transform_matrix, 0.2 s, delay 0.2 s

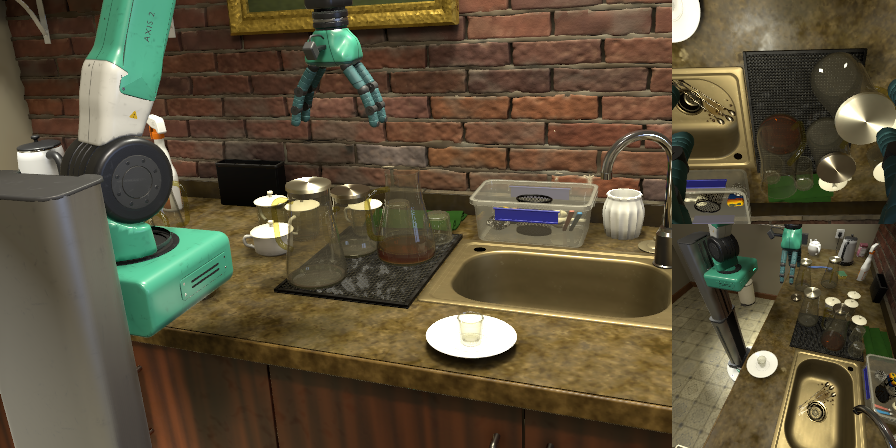R 447 -158 372, 0 0 -100, 0 100 0, 126, tips 18 -74 147, 18 74 147, -18 74 147, -18 -74 147. Camera -675 -691 608, 85 42 -33, 42 -91 -8
matrix: -1.000 0.000 0.000 0.447 0.000 1.000 0.000 -0.158 0.000 0.000 -1.000 0.372; gripper: 0.126; thumb: 0.018 -0.074 0.147; index: 0.018 0.074 0.147; middle: -0.018 0.074 0.147; ring: -0.018 -0.074 0.147

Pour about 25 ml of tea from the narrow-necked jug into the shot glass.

matrix: -0.999 0.034 0.018 0.462 0.034 0.999 -0.002 -0.158 -0.018 -0.001 -1.000 0.365; gripper: 0.108; thumb: 0.018 -0.062 0.147; index: 0.018 0.062 0.147; middle: -0.018 0.062 0.147; ring: -0.018 -0.062 0.147
